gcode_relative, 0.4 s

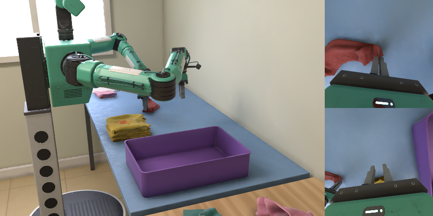R 575 -213 211, 8 0 -100, -18 -98 -2, 23. L 483 140 34, 0 -1 -100, -69 -72 1, 4. Base. Camera -58 -1732 740, 31 89 -34, 94 -33 -2

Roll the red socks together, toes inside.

T2 G91 G1 X10.1 Y12.5 Z14.1 A-10.3 B10.2 C-1.0 S6.3
